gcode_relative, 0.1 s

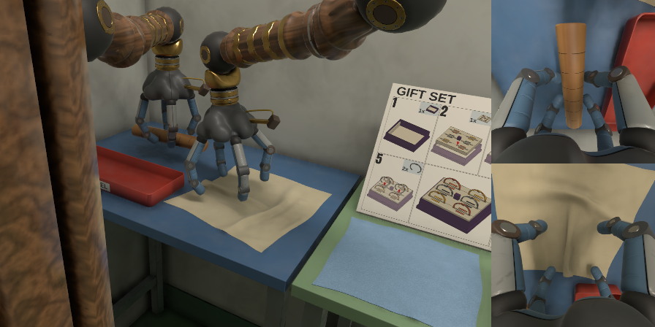R 536 97 44, 1 -14 -99, -76 65 -10, 130, tips 0 -77 179, 73 0 178, 0 73 179, -72 0 179. L 617 345 68, 0 0 -100, -68 -74 0, 56, tips 0 39 178, 38 -4 178, 3 -37 178, -38 3 178. Base. Camera -175 -326 466, 80 44 -41, 50 -86 6

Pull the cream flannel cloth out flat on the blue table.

T1 G91 G1 X0.3 Y0.8 Z-0.7 A0.0 B0.0 C0.0 S129.4
T2 G91 G1 X0.0 Y0.0 Z0.0 A0.0 B0.0 C0.0 S41.6
